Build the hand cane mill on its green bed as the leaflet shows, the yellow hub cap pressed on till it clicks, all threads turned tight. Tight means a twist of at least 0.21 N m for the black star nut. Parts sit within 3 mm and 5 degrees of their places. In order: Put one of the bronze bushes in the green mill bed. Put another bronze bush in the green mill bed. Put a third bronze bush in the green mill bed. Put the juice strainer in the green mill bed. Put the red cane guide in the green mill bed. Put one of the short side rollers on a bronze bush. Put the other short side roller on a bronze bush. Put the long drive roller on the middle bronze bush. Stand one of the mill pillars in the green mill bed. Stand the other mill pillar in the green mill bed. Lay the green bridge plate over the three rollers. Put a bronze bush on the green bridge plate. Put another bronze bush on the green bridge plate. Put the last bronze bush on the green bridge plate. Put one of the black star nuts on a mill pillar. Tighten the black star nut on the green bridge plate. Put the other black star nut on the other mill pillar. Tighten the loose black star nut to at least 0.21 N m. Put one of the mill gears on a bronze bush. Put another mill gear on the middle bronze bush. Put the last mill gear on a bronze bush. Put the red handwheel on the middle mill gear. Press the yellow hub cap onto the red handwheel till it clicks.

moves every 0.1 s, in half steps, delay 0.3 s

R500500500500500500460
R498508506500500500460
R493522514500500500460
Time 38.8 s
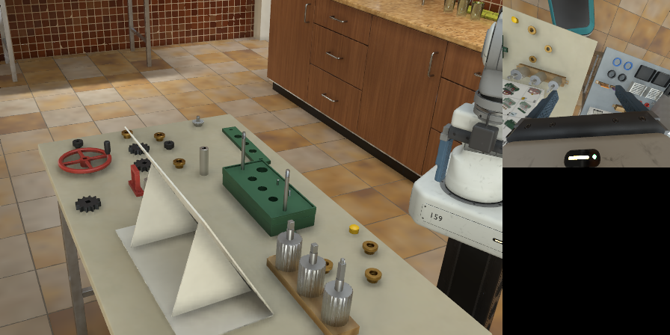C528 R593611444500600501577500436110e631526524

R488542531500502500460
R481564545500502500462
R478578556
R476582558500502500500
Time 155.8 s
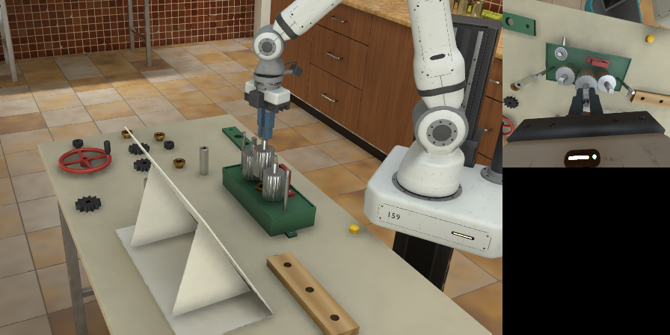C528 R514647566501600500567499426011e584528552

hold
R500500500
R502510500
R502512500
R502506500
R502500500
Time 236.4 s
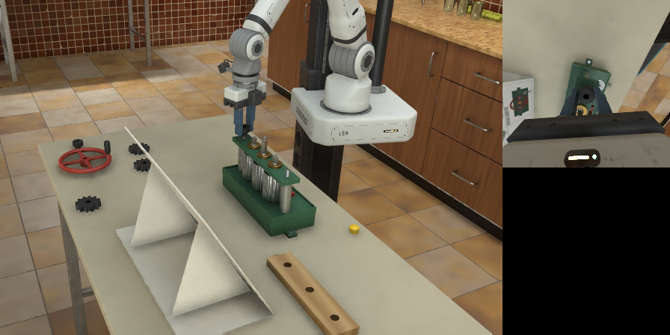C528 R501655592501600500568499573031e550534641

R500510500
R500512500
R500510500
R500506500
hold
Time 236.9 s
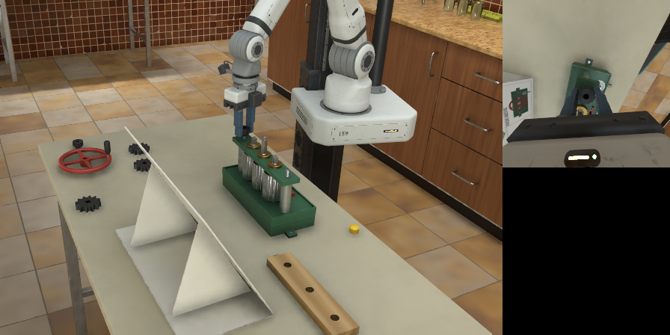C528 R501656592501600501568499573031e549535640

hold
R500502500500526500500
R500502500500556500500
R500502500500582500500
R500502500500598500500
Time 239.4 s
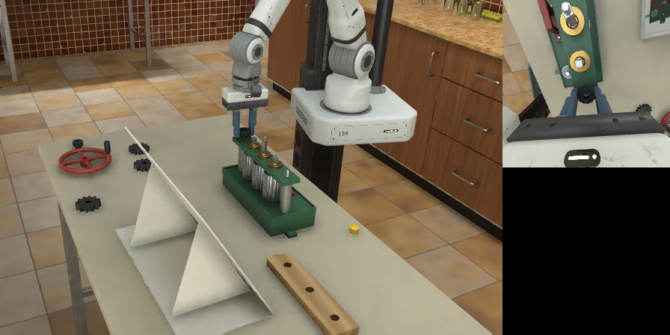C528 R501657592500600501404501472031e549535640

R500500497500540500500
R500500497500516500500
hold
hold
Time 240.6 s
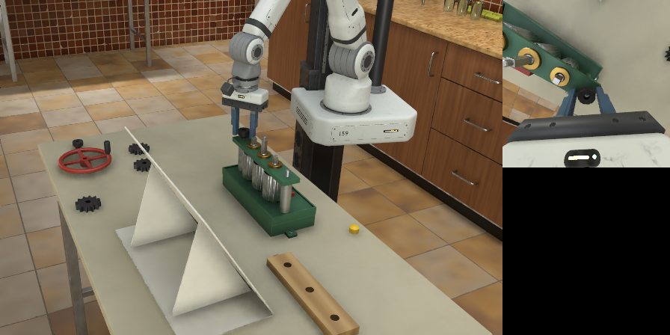C528 R501657591501600500410501543039e549535640

R500500500500400500500
R500500500500392500500
R501500501500390500500
R501500501500390500500
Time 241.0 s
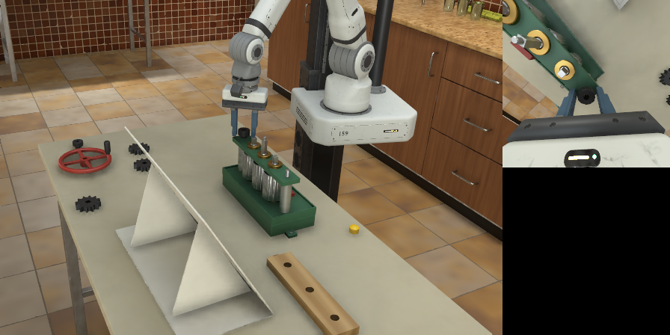C528 R501657592501600501400501507039e549535640

R500498500500390500500
R499498499500390500500
R500500500500390500500
R500500500500390500500
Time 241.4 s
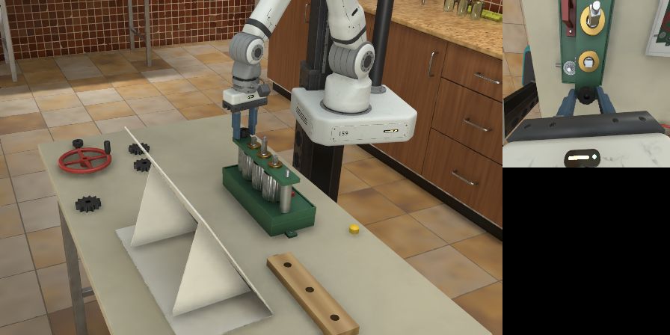C528 R501657592501600501425501434039e549535640

R500500500500390500500
R500500500500390500500
R500500500500390500500
R500500500500390500500
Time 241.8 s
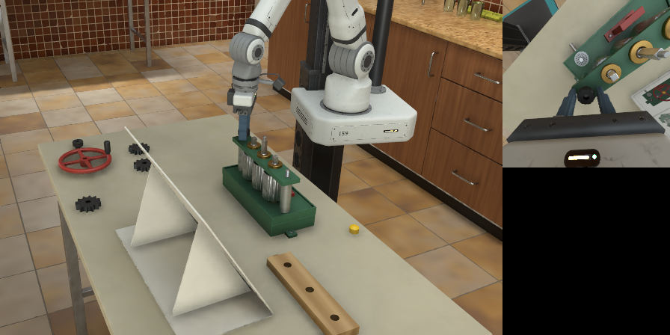C528 R501657592501600501497501400039e549535640

R500500500500390500500
R500500500500390500500
R500498500500388500500
R500498500500388500500
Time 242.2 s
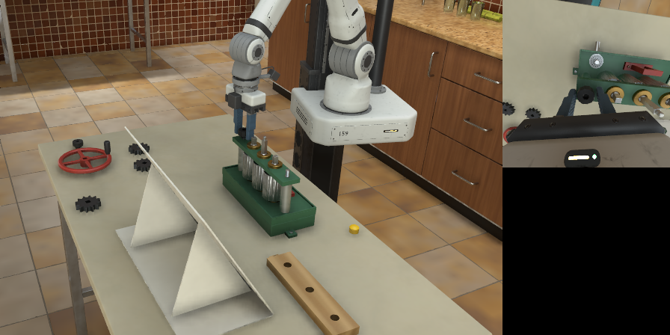C528 R501657591501600501570500429039e549535640

R500500500500390500500
R500500500500390500500
R500500500500390500500
R500500500500390500500
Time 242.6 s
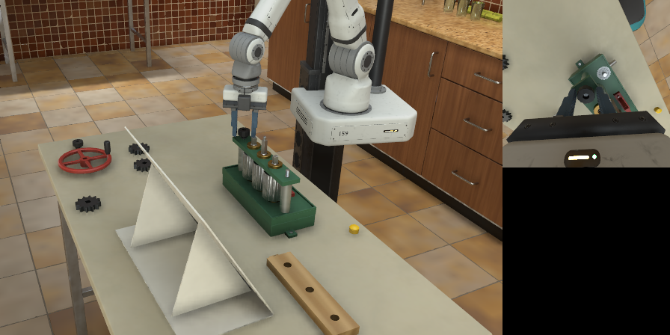C528 R501657591501600500600499503039e549535640

R500500500500390500500
R500500500500390500500
R500500500500390500500
R500500500500390500500
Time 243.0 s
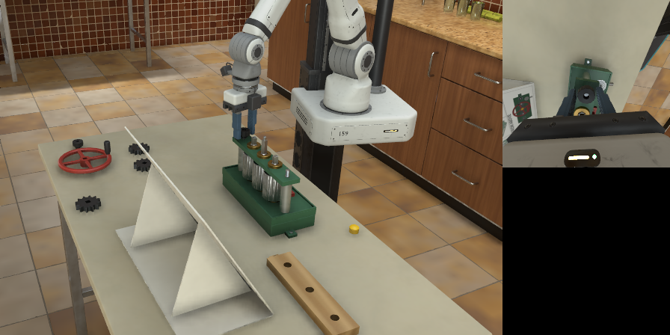C528 R501657591501600501567499574039e549535640

R500500500500392500500
R500500500500408500500
R500500500500430500500
R500500500499460499500
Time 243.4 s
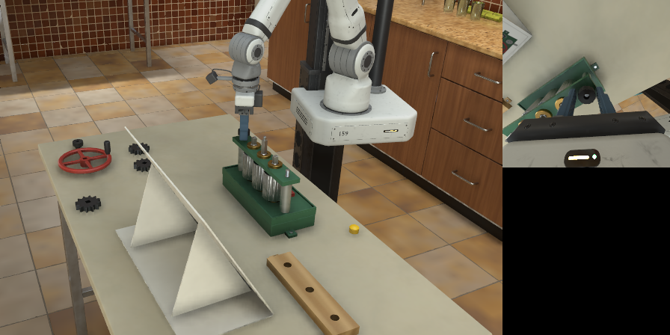C528 R501657591501600501493499600039e549535640

hold
R500498503500498500500
hold
R500500500
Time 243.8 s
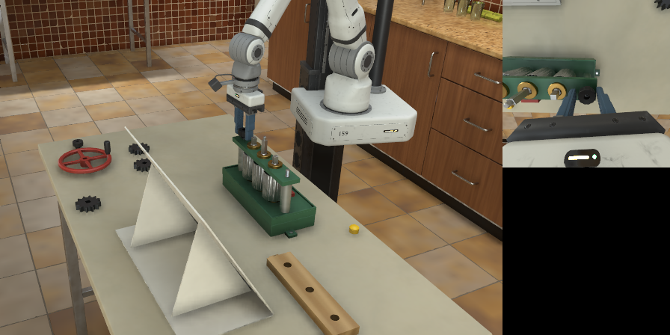C528 R501657591501600501443500582039e548535640

R499500499500500500461
hold
hold
R501500501
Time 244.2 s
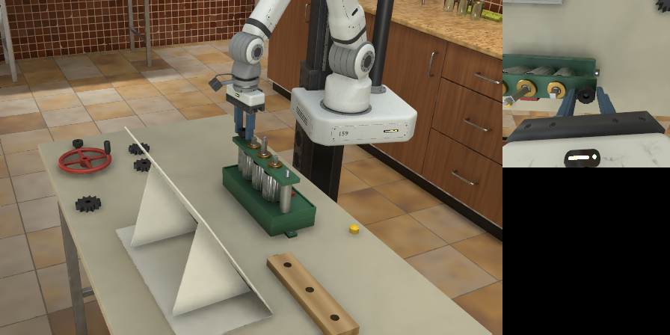C528 R501657592501600501443500582039e549535640

R503500500500506500500
R503500500500528500500
R503500500500554500500
R503500500500582500500
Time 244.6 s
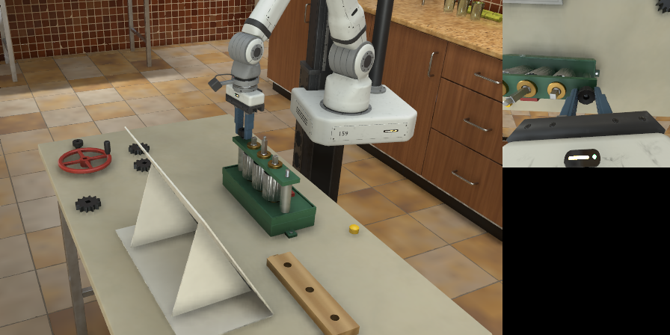C528 R501657592501600501443500582031e549535640

R503500500500602500500
R503500500500610500500
R501500499500610500500
R501500499500612500500
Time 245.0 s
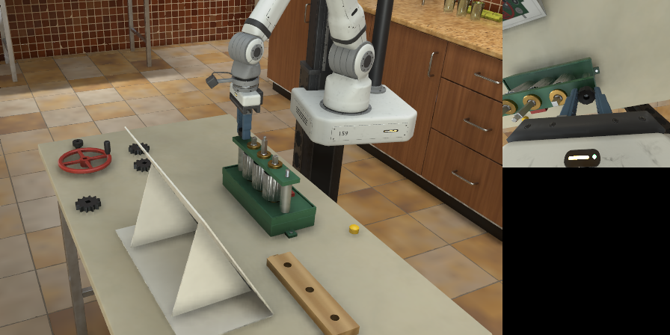C528 R501657592501600501476500597031e549535640

R501500499500612500500
R501500499500612500500
R501500499500612500500
R501500499500612500500
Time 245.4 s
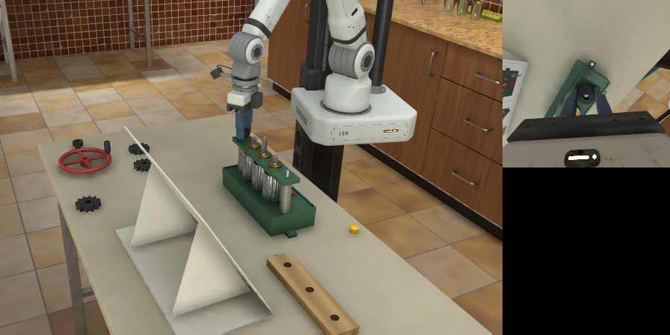C528 R501657592501600500553499585031e549535640

R501500499501612499500
R500500497501612499500
R500500497500610500500
R500498497500610500500
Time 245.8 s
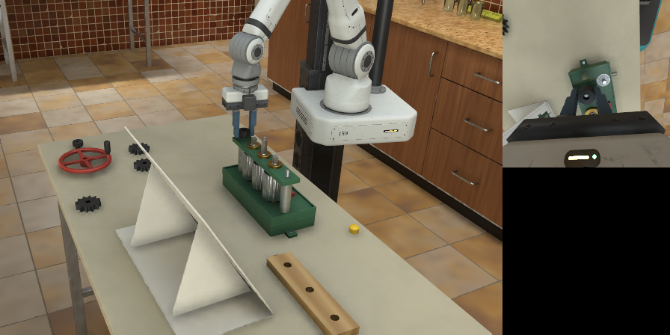C528 R501657592501600500598499520031e549535640

R500498497500612500500
R500498497500612500500
R499498499500610500500
R499498499500610500500
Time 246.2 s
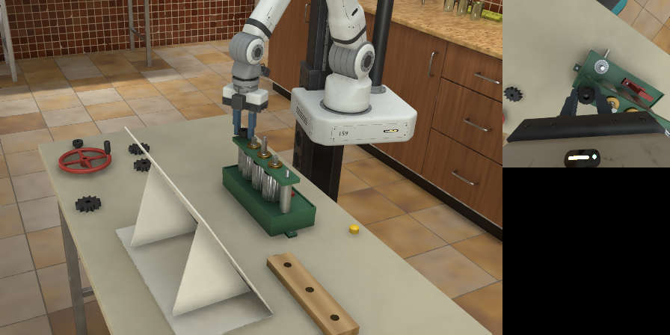C528 R501657592501600501582500443031e549535640

R499498499500610500500
R499498499501610501500
R499498499501610501500
R499498499500612500500
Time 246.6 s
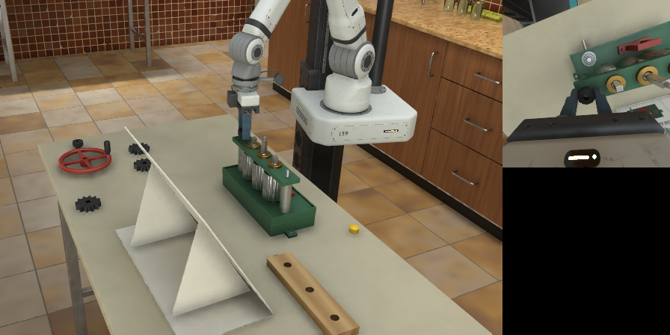C528 R501657592501600501515500401031e549535640

R500498500500612500500
R500498500500610500500
R500498500500610500500
R500498500500610500500
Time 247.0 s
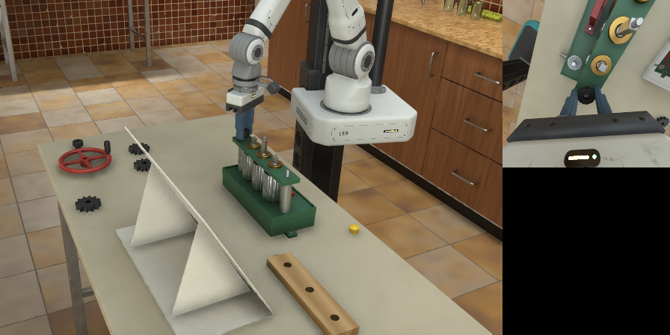C528 R501657592501600501438501421031e549535640

R500498500500608500500
R500498500500592500500
R501498501500572500500
R501498501500542500500
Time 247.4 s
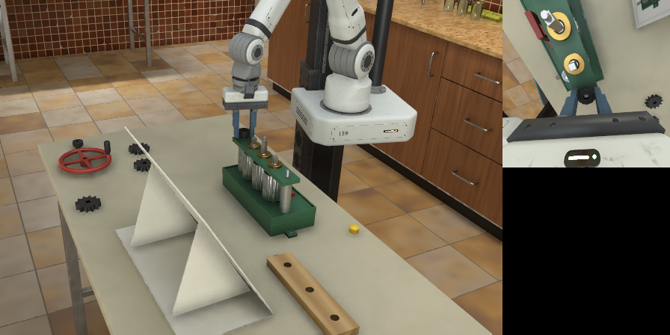C528 R501657591501600501400501490031e549535640

hold
hold
hold
R501498501500500500510
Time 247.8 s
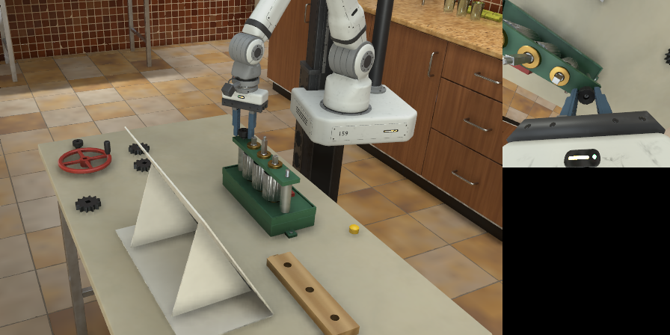C528 R501657591501600500409500542031e549535640

R501498501500500500508
hold
hold
R499500499500484500500
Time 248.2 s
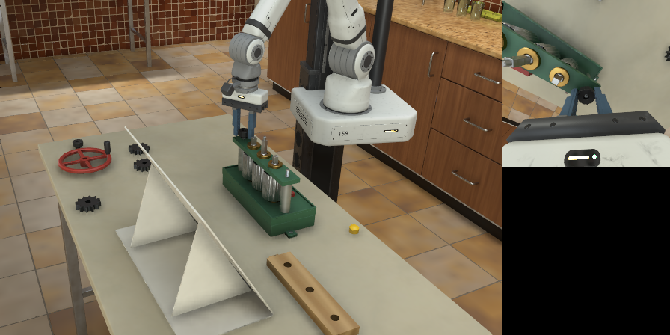C528 R501657592501600500410500543036e549535640

R500500500500460500500
R500500500500432500500
R500498500500410500500
R500498500500398500500
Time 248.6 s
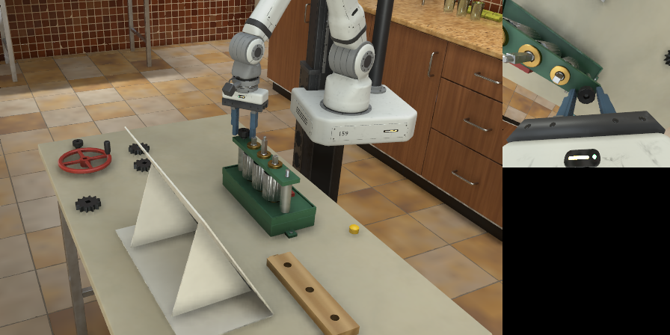C528 R501657592501600500406500535039e549535640

R500500500500394500500
R500500500500392500500
R500500500500392500500
R500500500500392500500
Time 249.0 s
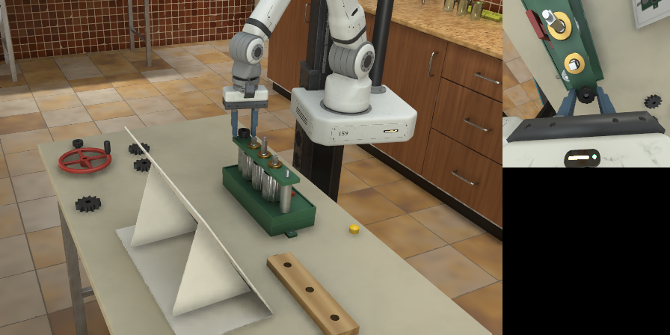C528 R501657592501600501405501470039e549535640

R500500500500392500500
R500500500500392500500
R500500500500392500500
R500500500500392500500
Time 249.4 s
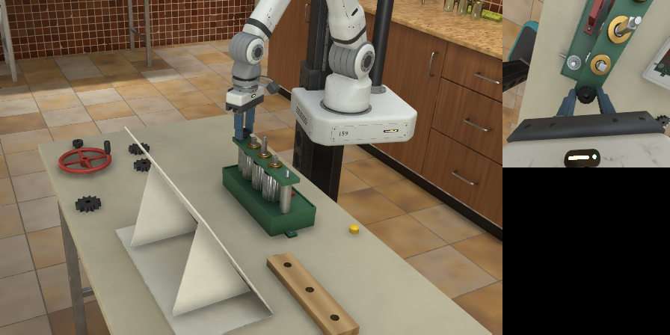C528 R501657592501600501455501411039e549535640

R500500500500392500500
R500498500500392500500
R500498500500392500500
R500500500500392500500
